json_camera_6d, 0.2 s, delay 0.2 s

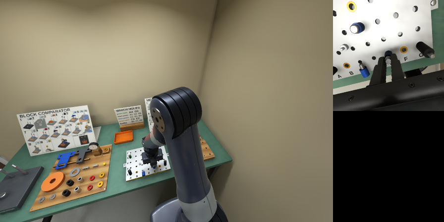R -78 328 679, 0 79 61, 97 -16 20, 13. Base. Camera 706, 0 -79 -61
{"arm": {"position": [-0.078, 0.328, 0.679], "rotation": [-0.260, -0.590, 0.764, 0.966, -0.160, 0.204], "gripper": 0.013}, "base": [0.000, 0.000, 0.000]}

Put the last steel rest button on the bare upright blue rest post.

{"arm": {"position": [-0.077, 0.331, 0.681], "rotation": [-0.260, -0.590, 0.764, 0.966, -0.160, 0.205], "gripper": 0.000}, "base": [0.000, 0.000, 0.000]}
